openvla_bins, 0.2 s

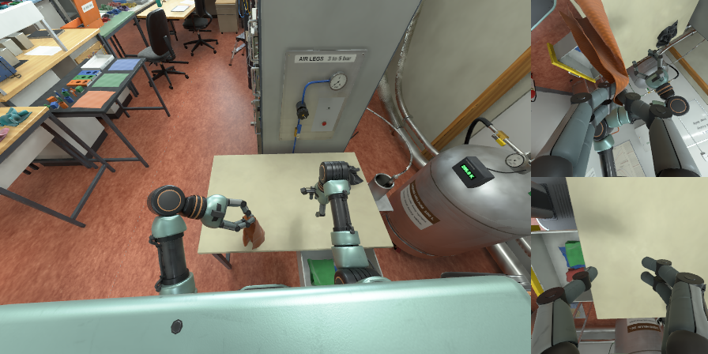R 211 118 760, 0 57 82, -5 -82 57, 62, tips 0 -40 145, 12 39 146, -12 38 146. L -52 125 555, 76 30 58, 30 -95 9, 0, tips 0 5 145, 12 -2 147, -12 -1 147. Base. Head -3 55. Camera 1666, 0 -57 -82

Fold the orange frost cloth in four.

128 128 128 128 128 128 125 128 128 128 128 128 128 128 128 128 128 133 148 121 125 124 0 128 128 128 128 128 128 128 128 128 128 128 128 128 128
